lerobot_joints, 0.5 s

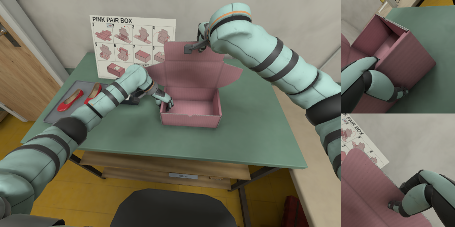R joints 72 35 -44 106 59 -104 91, 575 -41 1144, 38 6 -92, 91 14 39, 0, tips 13 31 104, 18 41 105, 4 41 104. L joints 50 27 -35 72 103 -90 -31, 519 81 871, 0 0 -100, 0 100 0, 5, tips 13 -31 104, 18 -48 104, 4 -49 104. Torso joints 290. Base. Head 6 50. Camera 110 8 1409, 58 6 -81, 10 -100 -1
{"right_j1.pos": 72.3, "right_j2.pos": 34.9, "right_j3.pos": -43.5, "right_j4.pos": 105.6, "right_j5.pos": 59.1, "right_j6.pos": -104.0, "right_j7.pos": 90.6, "right_grip.pos": 0, "right_thumb_x.pos": 12.9, "right_thumb_y.pos": 31.0, "right_thumb_z.pos": 103.6, "right_index_x.pos": 17.5, "right_index_y.pos": 41.5, "right_index_z.pos": 105.3, "right_middle_x.pos": 3.9, "right_middle_y.pos": 40.8, "right_middle_z.pos": 103.7, "left_j1.pos": 49.7, "left_j2.pos": 26.6, "left_j3.pos": -34.8, "left_j4.pos": 71.7, "left_j5.pos": 103.1, "left_j6.pos": -90.2, "left_j7.pos": -30.9, "left_grip.pos": 6, "left_thumb_x.pos": 13.1, "left_thumb_y.pos": -31.4, "left_thumb_z.pos": 104.2, "left_index_x.pos": 18.3, "left_index_y.pos": -48.1, "left_index_z.pos": 103.8, "left_middle_x.pos": 3.7, "left_middle_y.pos": -49.2, "left_middle_z.pos": 104.0, "t1.pos": 290.3, "forward.pos": 0.0, "left.pos": 0.0, "turn_left.pos": 0.0, "pan.pos": 5.7, "tilt.pos": 49.6}

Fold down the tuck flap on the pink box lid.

{"right_j1.pos": 59.7, "right_j2.pos": 36.9, "right_j3.pos": -52.1, "right_j4.pos": 118.2, "right_j5.pos": 19.7, "right_j6.pos": -92.2, "right_j7.pos": 97.9, "right_grip.pos": 0, "right_thumb_x.pos": 15.5, "right_thumb_y.pos": 51.3, "right_thumb_z.pos": 95.0, "right_index_x.pos": 15.8, "right_index_y.pos": 25.5, "right_index_z.pos": 97.4, "right_middle_x.pos": 4.4, "right_middle_y.pos": 35.8, "right_middle_z.pos": 101.7, "left_j1.pos": 49.9, "left_j2.pos": 26.3, "left_j3.pos": -34.6, "left_j4.pos": 70.6, "left_j5.pos": 103.6, "left_j6.pos": -90.2, "left_j7.pos": -31.8, "left_grip.pos": 0, "left_thumb_x.pos": 15.5, "left_thumb_y.pos": -48.6, "left_thumb_z.pos": 97.1, "left_index_x.pos": 17.5, "left_index_y.pos": -39.4, "left_index_z.pos": 100.1, "left_middle_x.pos": 3.9, "left_middle_y.pos": -47.4, "left_middle_z.pos": 102.6, "t1.pos": 289.9, "forward.pos": 0.1, "left.pos": 0.1, "turn_left.pos": 0.0, "pan.pos": 5.6, "tilt.pos": 49.6}
